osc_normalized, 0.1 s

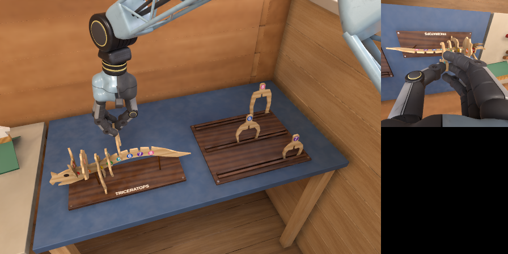R 732 489 258, -3 18 -98, -8 98 18, 1, tips 0 -8 175, 30 5 176, 0 16 179, -30 5 176. Camera 125 372 778, 72 -13 -68, -18 -98 -1

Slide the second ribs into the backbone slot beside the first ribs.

[-0.008, 0.015, -0.075, 0.003, -0.006, 0.010, 1.00, 0.000, 0.000, 0.000, 0.000, 0.000, 0.000, 0.000, 0.000, 0.000, 0.000, 0.000, 0.000]
